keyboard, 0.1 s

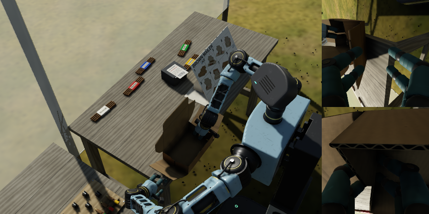R 124 1470 1110, -17 94 29, -62 12 -77, 0, tips 18 -7 131, 19 8 130, -19 5 131, -19 -9 131. L -84 1419 788, 46 62 63, -37 78 -50, 40, tips 19 28 131, 19 -28 131, -19 -28 131, -19 28 131. Base. Camera 1495, -4 75 67, 100 6 0

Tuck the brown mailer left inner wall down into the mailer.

L> d4 f1 w6
